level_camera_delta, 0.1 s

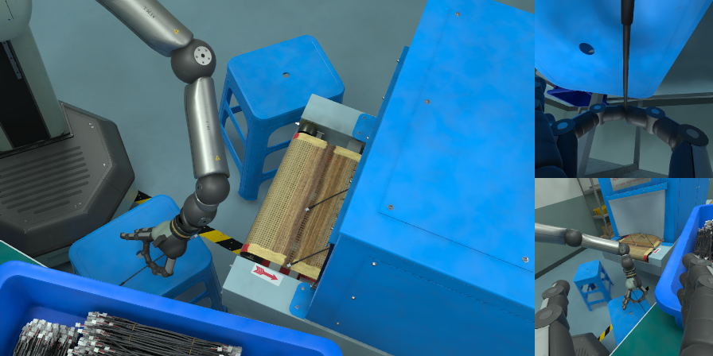R -462 1048 447, 91 20 36, 33 16 -93, 126, tips 0 -75 145, 23 74 147, 0 74 147, -23 74 147. L -189 1498 561, -55 79 -28, 55 8 -83, 0, tips 0 10 129, 23 -90 139, 0 -5 131, -23 -90 139. Camera 2035, 6 88 48, 100 -7 0

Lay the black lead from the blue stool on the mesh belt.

R500500500500500500500 L499500500500500500500t500498498i500500500m500503498r500495496
